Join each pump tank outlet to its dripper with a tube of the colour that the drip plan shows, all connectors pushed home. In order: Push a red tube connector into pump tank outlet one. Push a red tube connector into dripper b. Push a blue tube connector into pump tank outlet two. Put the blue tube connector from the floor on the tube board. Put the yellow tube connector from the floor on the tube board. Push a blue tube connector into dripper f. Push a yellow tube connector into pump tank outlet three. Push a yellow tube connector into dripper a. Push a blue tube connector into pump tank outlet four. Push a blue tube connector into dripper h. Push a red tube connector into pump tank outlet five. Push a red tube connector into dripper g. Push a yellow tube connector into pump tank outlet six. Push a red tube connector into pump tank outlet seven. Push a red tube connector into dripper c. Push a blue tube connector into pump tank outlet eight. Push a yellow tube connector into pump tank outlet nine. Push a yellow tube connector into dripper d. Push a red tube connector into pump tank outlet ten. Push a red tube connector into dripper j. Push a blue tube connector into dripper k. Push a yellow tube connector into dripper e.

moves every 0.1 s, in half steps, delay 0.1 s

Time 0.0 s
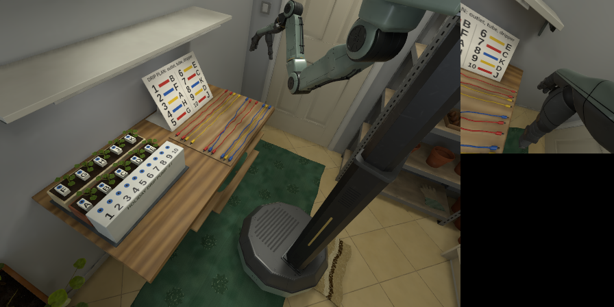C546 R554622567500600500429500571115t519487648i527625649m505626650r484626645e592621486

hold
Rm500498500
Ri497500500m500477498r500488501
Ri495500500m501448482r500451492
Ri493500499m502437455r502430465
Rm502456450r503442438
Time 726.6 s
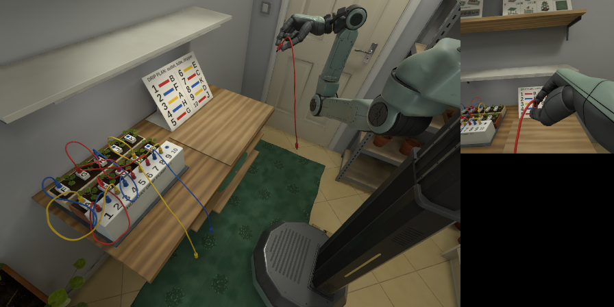C546 R557579477436570467435473571001t519541649i522570650m508554578r487551568e617634463

hold
hold
hold
hold
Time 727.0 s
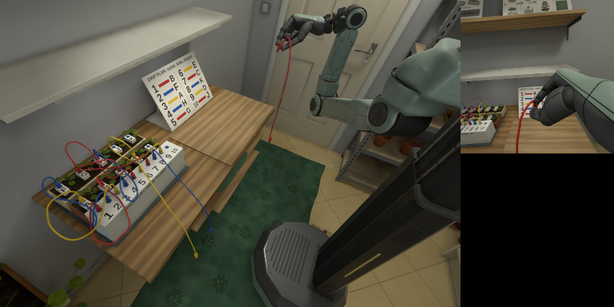C546 R557578477436570467435473571001t519541649i522570650m508554578r487551568e617634463

hold
hold
hold
hold
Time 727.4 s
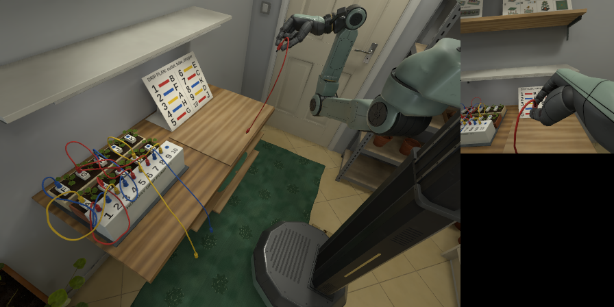C546 R557578477436570467435473571001t519541649i522570650m508554578r487551568e617634463

hold
hold
R466498466500498502500t503507498m500499500r500499501
R433496434499496504500
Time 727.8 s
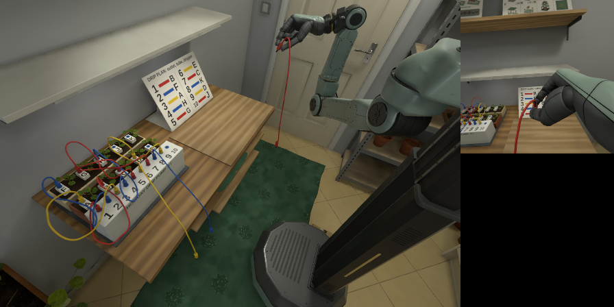C546 R557578477436570467435473571001t519541649i522570650m508554578r487551568e614635463

R420498419497496505500
R424498418495494505500t501507498
R434496418495490505500i501493498
R442496416493488506500r500501499
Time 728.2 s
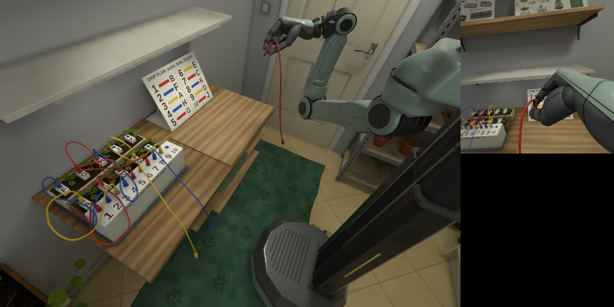C546 R539578459435566463433472568001t520541648i522570650m508553578r487551569e598637458

R447498411491488506500
R452498404491486506500
R463500399491486506500
R475500399491486506500
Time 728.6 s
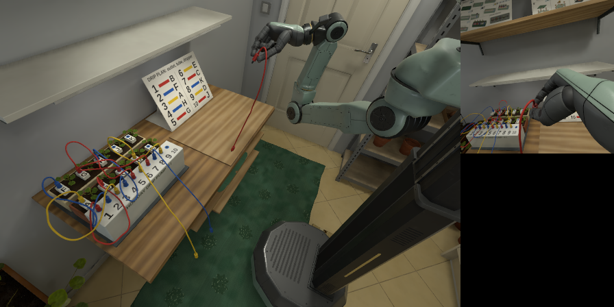C546 R528577438436561453427473563001t520541648i522570650m508553578r487551568e585640451

R481504400488482502500t502508498i501492498m500501499
R484512403488480500500t502509497i501491497
R488532423489478496500t502511497i502489497r500500499
R491554447490480490500t502512496i502488496m500500499
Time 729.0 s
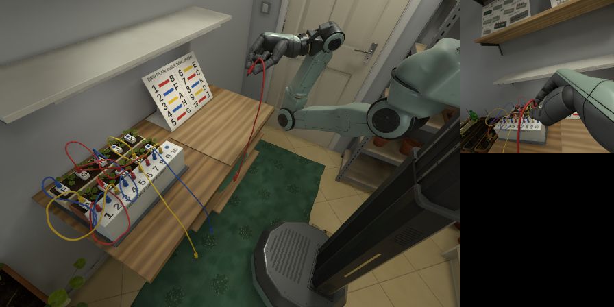C546 R524579415442556440420476555001t520541648i521569650m508554577r487551568e577644442

R494580473491486488500t502514496i502487496
R498598490495490487500t502512496i502489496
R500606498498496488500t502514496i502487496
R498608500501500487500
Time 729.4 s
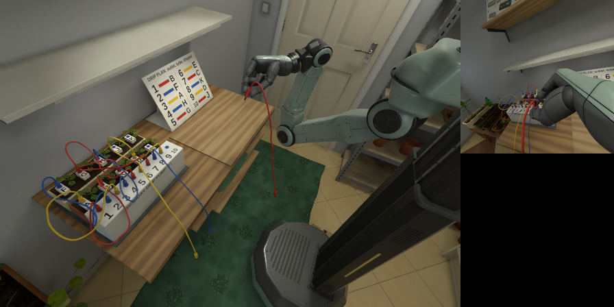C546 R523598409454557432413487548001t520542648i522569650m508554576r487551567e583661428

R498606498503502487500
R494602499505504487500i502486495
R485592499513506485500
R474580495518510486500
